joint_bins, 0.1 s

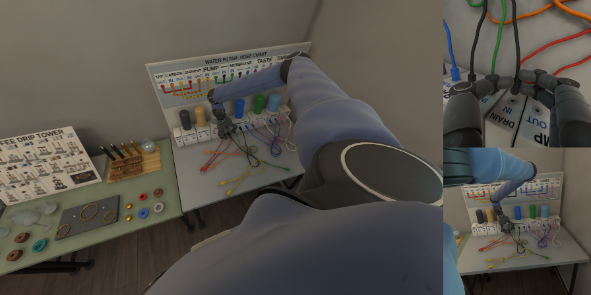R joints 81 49 -113 84 -73 -15 48, 733 -541 53, -7 -31 -95, 16 94 -31, 8, tips 0 -17 158, 15 11 160, -15 14 160. Torso joints 875. Base. Head -34 52. Camera 120 -51 903, 51 -35 -79, -57 -82 0

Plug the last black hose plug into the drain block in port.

128 128 128 126 128 129 126 0 128 128 128 128 128 128 128 128 128 128 128 128 128 128 128
